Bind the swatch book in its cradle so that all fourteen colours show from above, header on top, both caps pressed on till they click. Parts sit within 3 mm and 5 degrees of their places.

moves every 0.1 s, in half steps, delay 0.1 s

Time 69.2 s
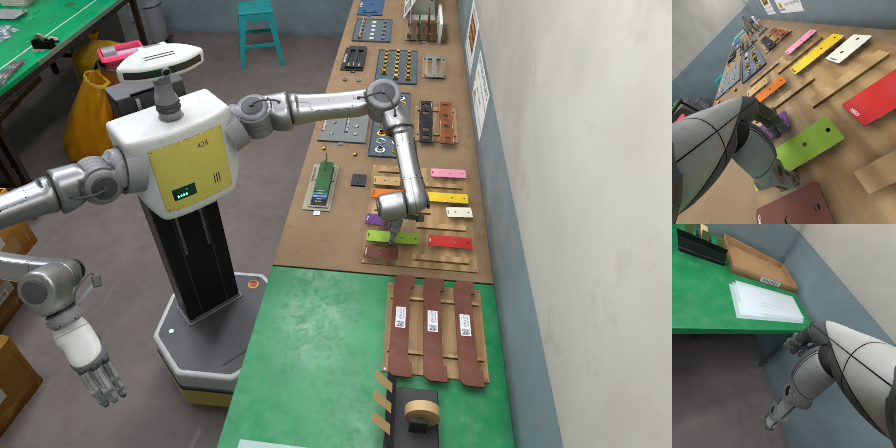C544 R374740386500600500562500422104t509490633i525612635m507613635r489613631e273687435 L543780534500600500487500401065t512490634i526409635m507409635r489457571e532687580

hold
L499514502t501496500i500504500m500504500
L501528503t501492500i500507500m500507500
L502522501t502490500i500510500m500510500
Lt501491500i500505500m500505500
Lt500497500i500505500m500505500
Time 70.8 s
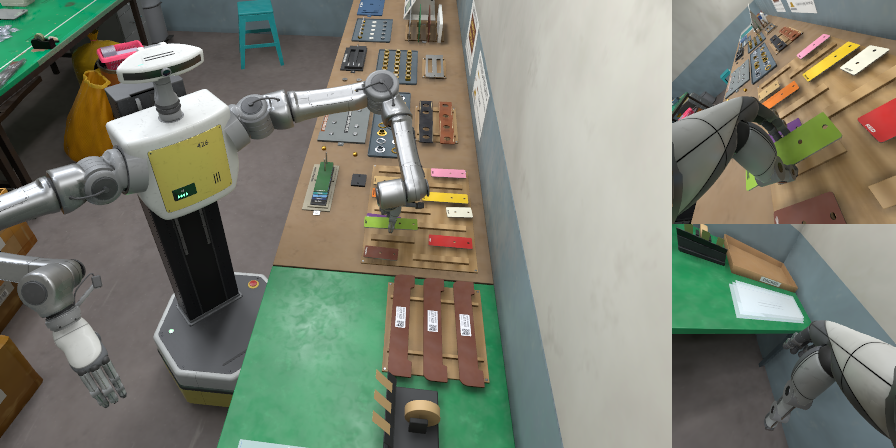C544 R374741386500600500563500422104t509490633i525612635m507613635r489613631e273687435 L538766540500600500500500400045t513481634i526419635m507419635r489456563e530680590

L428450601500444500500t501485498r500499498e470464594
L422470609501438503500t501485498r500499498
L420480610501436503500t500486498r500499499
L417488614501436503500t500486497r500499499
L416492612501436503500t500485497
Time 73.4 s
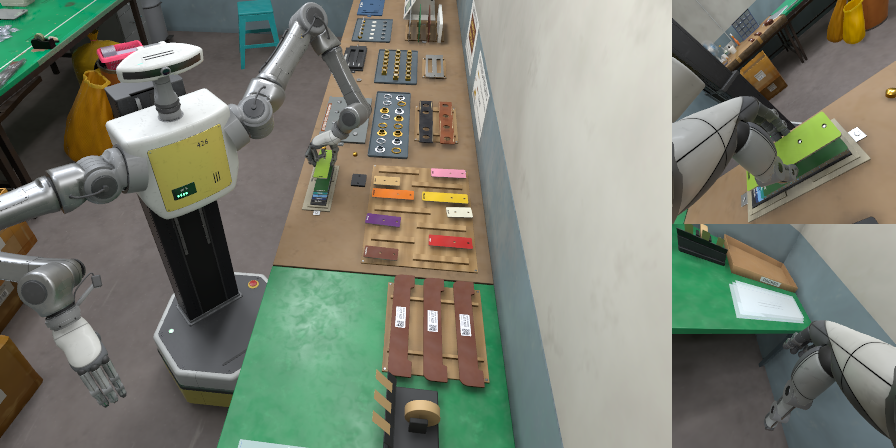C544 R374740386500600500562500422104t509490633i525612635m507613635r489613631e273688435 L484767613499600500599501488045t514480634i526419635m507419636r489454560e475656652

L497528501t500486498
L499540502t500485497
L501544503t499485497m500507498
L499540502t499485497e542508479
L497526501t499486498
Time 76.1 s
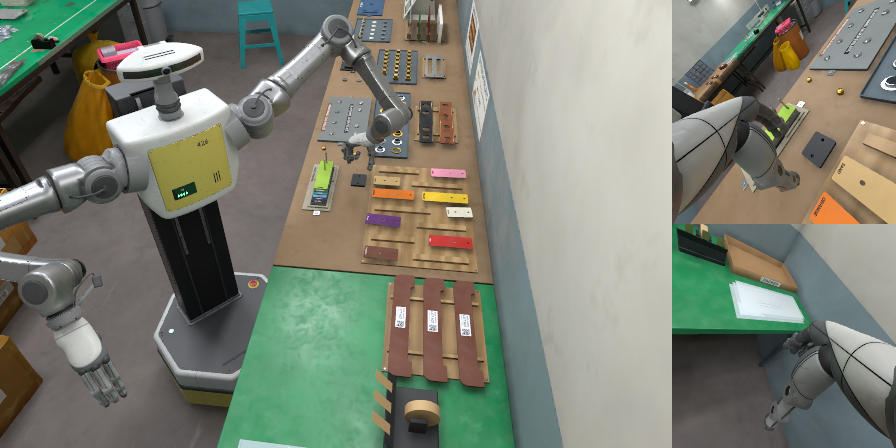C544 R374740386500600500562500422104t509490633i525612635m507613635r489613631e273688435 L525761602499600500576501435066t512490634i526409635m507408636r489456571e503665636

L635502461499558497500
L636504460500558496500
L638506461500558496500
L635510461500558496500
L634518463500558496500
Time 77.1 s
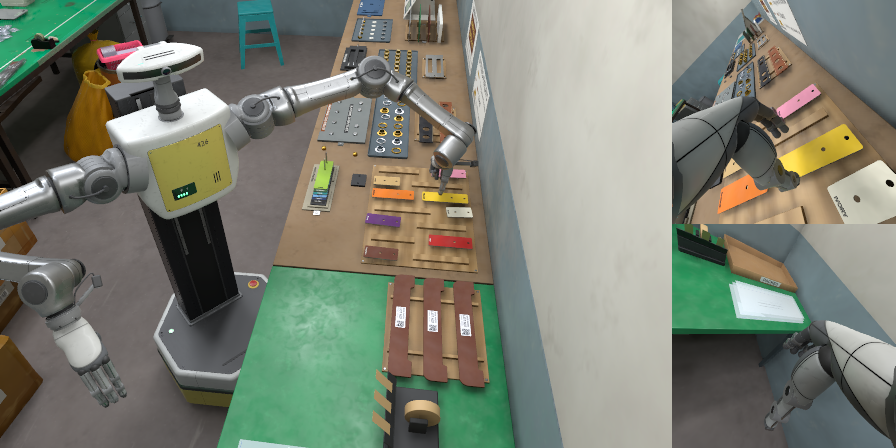C544 R374740386500600500562500422104t509490633i525612635m507613635r489613631e273687435 L591774584498600500490500400066t512490634i526409635m507408636r489456571e527684602

L506528499
L500510500
L500502500
hold
hold
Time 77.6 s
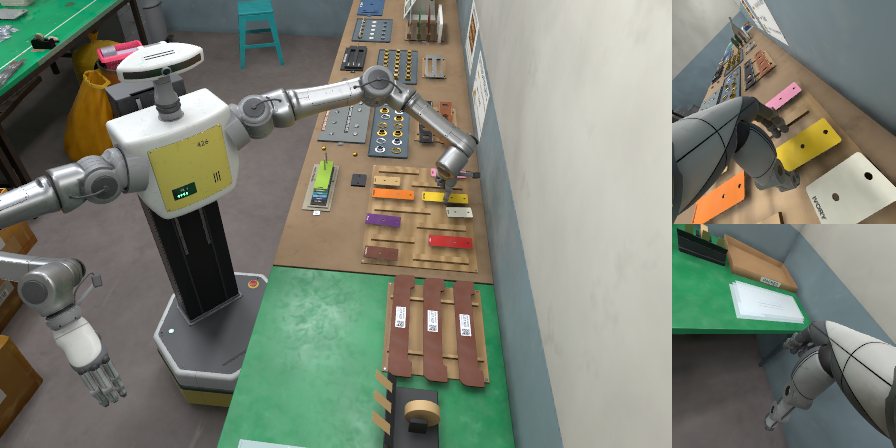C544 R374740386500600500562500422104t509490633i525612635m507613635r489613631e273687435 L593780583500600500487500401066t512490634i526409635m507408636r489456571e528686601

hold
hold
L497496501
hold
L497496501
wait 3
L500512500t501496500i500504500m500504500
L500526500t501493500i500507500m500507500
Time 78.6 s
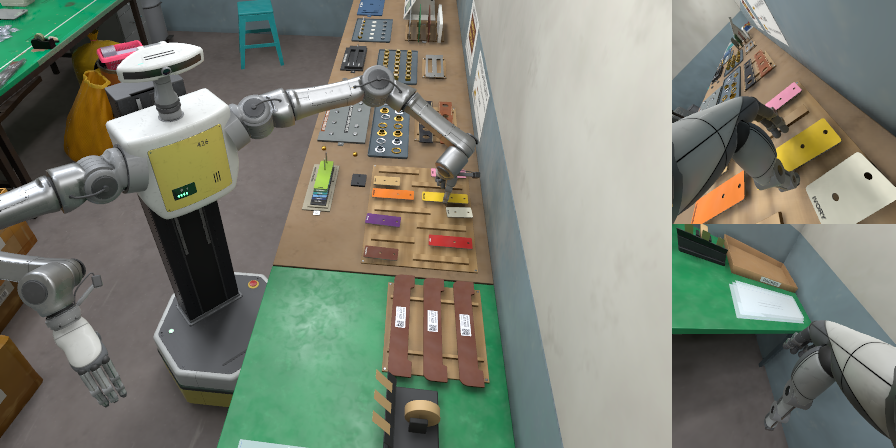C544 R374740386500600500562500422104t509490633i525612635m507613635r489613631e273687435 L593780583500600500487500401066t512490634i526409635m507409636r489456571e528687601

L499520502t502490500i500510500m500510500
L499506502t502490500i500505500m500505500
Lt501497500i500505500m500506500
Li500502500m500502499
L497498501t500494499i499505499m500505498r500500498
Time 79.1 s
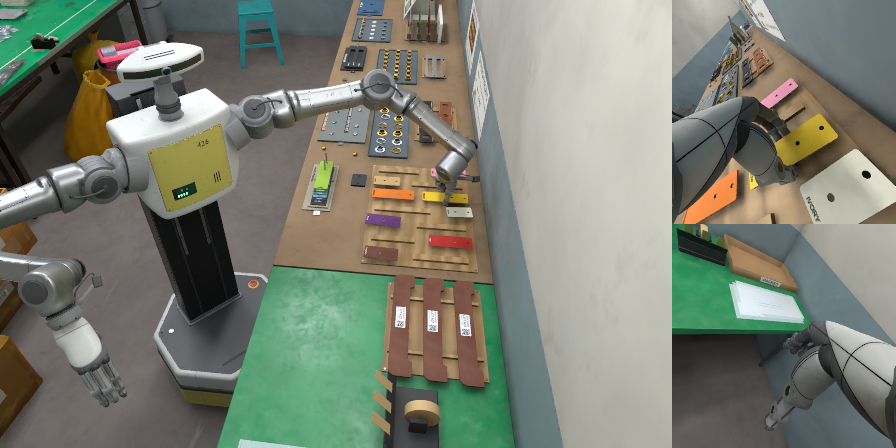C544 R374740386500600500562500422104t509490633i525612635m507613635r489613631e273687435 L593784583500600500487500401048t513481634i526417636m507417636r489456571e529688600

Lt501487498i499505499m499505498r500500497
L497494501t501486498i499506499m499506499r500500497
L497484501t501485498i499507499m500507499r500500497
L494458501t501485498r500500497
L488434504500496500500t501486498r500500497
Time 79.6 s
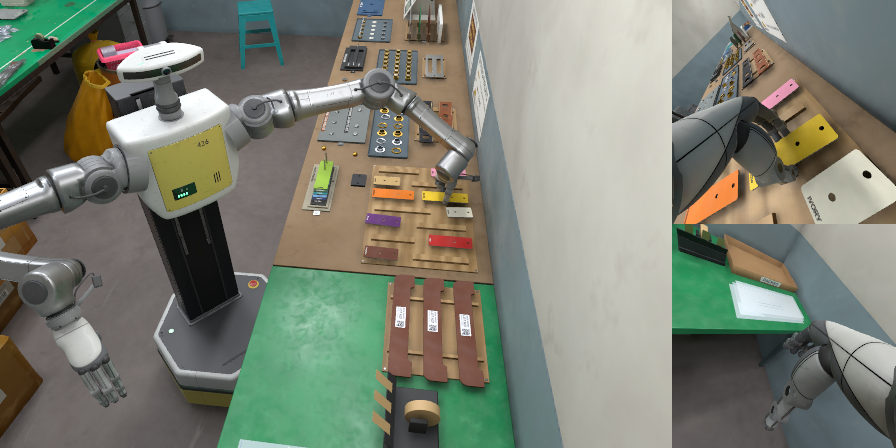C544 R374740386500600500562500422104t509490633i525612635m507613635r489613631e273687435 L593781583500600500487500401046t513481634i525419635m507419635r489456567e528686601

L459414512500484500500t500486498r500500497
L425410522500470500500t500486498r500499497
L398426531500458500500t500486498r500499497
L382450535499450502500t500486498
L372470538501446503500t500486498i500507499r500499498
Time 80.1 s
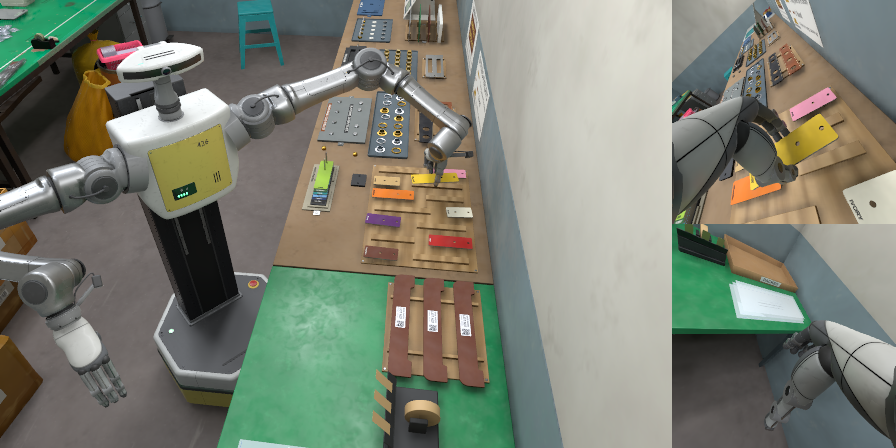C544 R374740386500600500562500422104t509490633i525612635m507613635r489613631e273687435 L576761588502600500512500401046t513481634i525419635m507419635r489455562e519674617

L368480538500444504500t500486498
L368486538500444504500t500486498r500498499
L367490540500444504500t500486498
L367492540500444504500t500486497
L367494540500444504500t500486497e435472559
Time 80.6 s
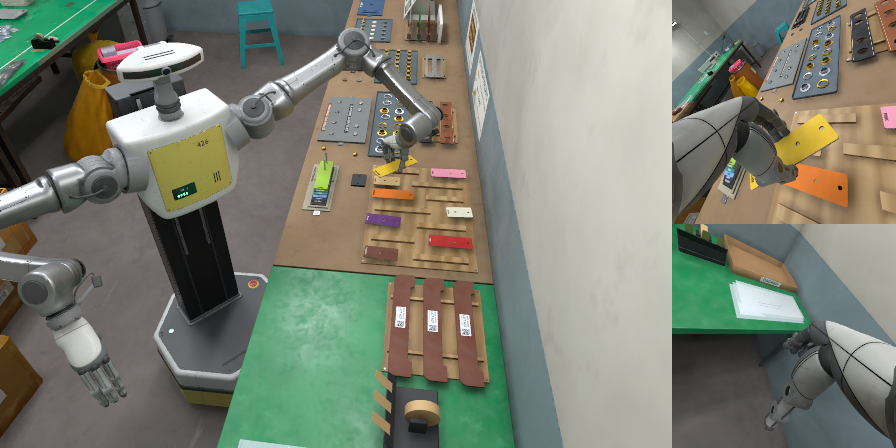C544 R374740386500600500562500422104t509490633i525612635m507613635r489613631e273687435 L541757598501600500559499419046t513481634i526419635m507419635r489453560e505665633

L367498540498444503500t500486498e428474559
L367500540499444502500t500486498e420470556
L367502540501444503500t500486498e416468551
L368504538498446503500t500486498e410470545
L377508534498448503500t500486498e412470539
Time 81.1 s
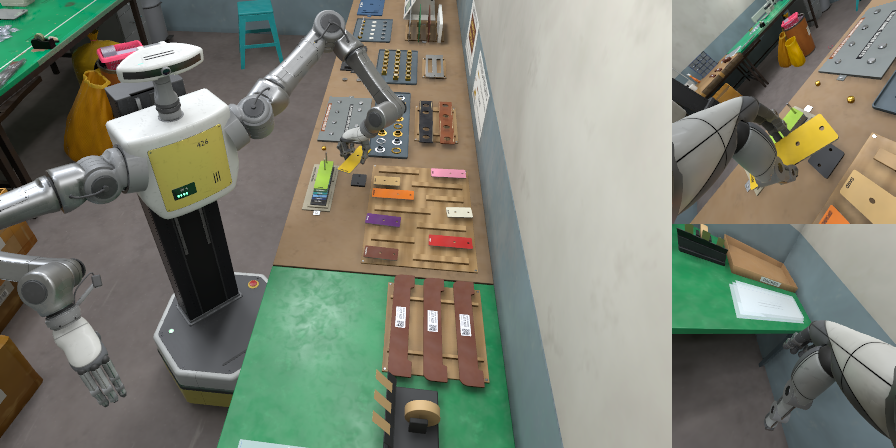C544 R374740386500600500562500422104t509490633i525612635m507613635r489613631e273688435 L509757607502600501588499453046t513481634i526419635m507419635r489453560e488659645

L393514532498454503500t500486498e421474529
L421520524498466503500t500486498e447484517
L453522515499480502500t500486498e473494509
L477516507499490502500t500486498
L491506504t500486498
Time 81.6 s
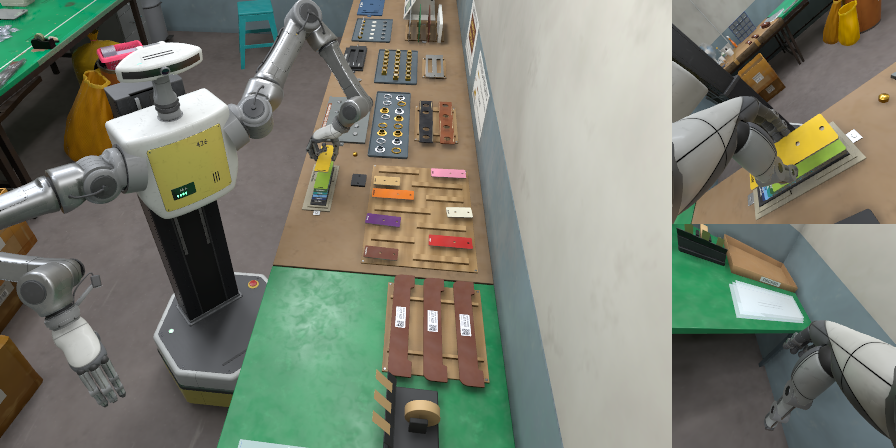C544 R374740386500600500562500422104t509490633i525612635m507613635r489613631e273688435 L485762614501600500599499487046t513481634i526419635m507419635r489453560e470654652

Lt500486498
Lt500486498
Lt500486498
Lt500486498
L499500502t500486498
Lt500486497
L499500502t500486497
L501502503t500486498
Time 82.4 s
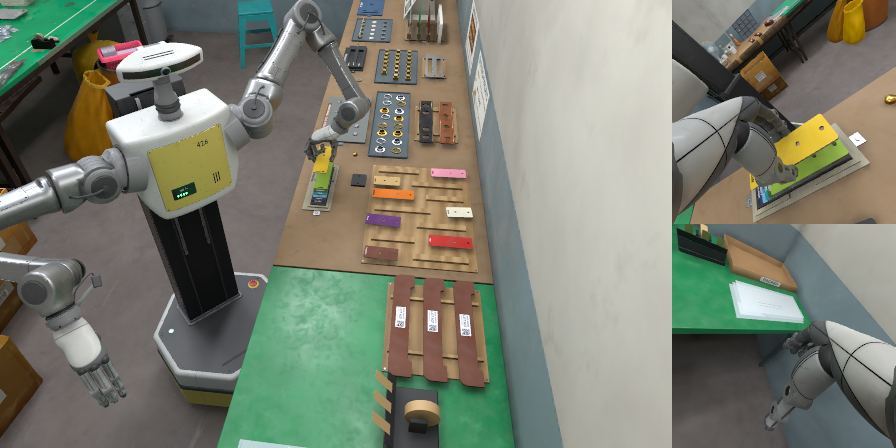C544 R374740386500600500562500422104t509490633i525612635m507613635r489613631e273688435 L484762614500600500599500488045t513481634i526419635m507419635r489453560e470654652

Lt500486498
L499500502t500486498
Lt500486498
Lt500486498
L498504503t500486498
L498512503500498500500t500486498
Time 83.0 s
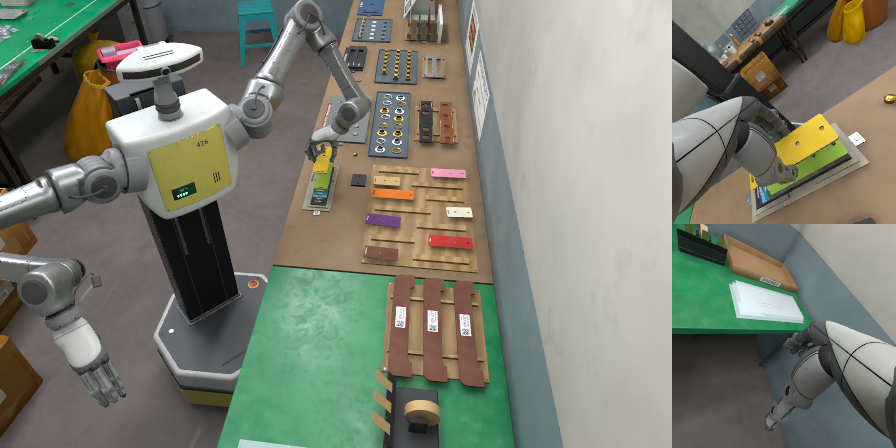C544 R374740386500600500562500422104t509490633i525612635m507613635r489613631e273688435 L484763615500600500599500488046t513481634i526419635m507419635r489453560e471654652

L499516502t500486498
L499514502t500486498
L499514502t500486498
L497516501t500486498
L497522501t500486498
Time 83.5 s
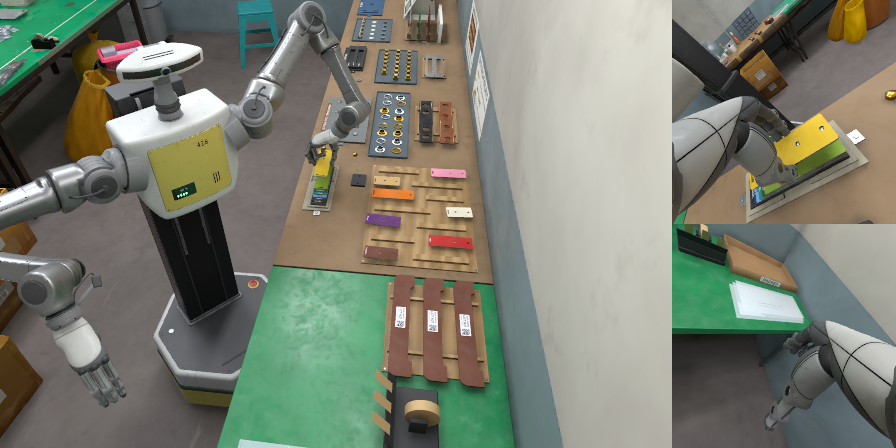C544 R374740386500600500562500422104t509490633i525612635m507613635r489613631e273688435 L484767615500600500599500489046t513481634i526419635m507419635r489453560e474655651

L499530502t500485497
L499538502t500485497m499507498
L499540502t500485497
L499532502t500485498
L499516502t500485498e523502486
